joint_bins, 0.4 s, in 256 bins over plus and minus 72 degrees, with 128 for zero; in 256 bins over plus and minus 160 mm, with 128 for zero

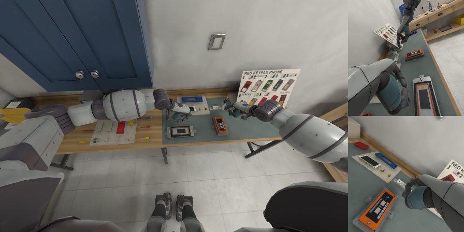R joints 17 66 -30 113 42 -49 32, 561 -386 96, -1 0 -100, 98 17 -1, 0, tips 44 96 117, 40 136 150, 7 50 80. L joints 62 39 -82 110 59 -48 8, 525 -38 96, -8 -4 -100, -45 89 0, 0, tips 24 -45 134, 27 -71 136, 9 -54 88. Torso joints 560. Base. Head 2 56. Camera 112 3 758, 56 2 -83, 3 -100 0

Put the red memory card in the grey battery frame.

128 128 128 128 128 128 128 1 128 128 128 128 128 128 128 128 128 128 128 128 128 128 128 128 0 128 128 128 128 128 128 128 128 128 128 142 79 125 128 128
